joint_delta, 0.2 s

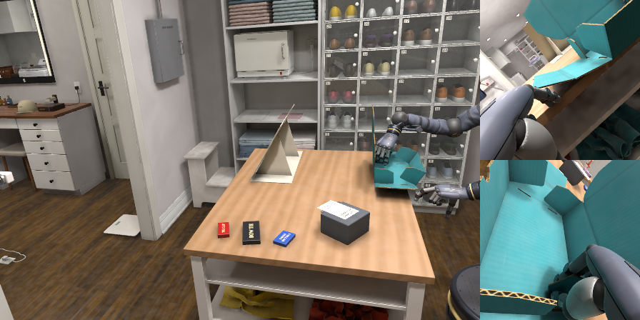R joints 41 27 -35 86 65 -68 -39, 599 -105 858, 16 7 -98, 39 91 13, 0, tips 13 40 123, 20 52 126, 5 52 123, -13 53 121, -26 54 109. L joints 42 77 -89 128 -30 -42 103, 450 254 827, 45 -12 -88, -86 21 -47, 96, tips 15 12 123, 24 -106 124, 7 -106 125, -10 -40 66, -21 -39 60. Torso joints 670. Base. Camera 725 1599 1523, 31 -88 -36, -95 -31 -7

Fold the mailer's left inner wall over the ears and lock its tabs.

R492492497465508508482500t506526488i499484492m500493498r501498500l499497499 L533519519526572525465500t500501500i500499500m499499500r500500500l500500500 T499 B500500500
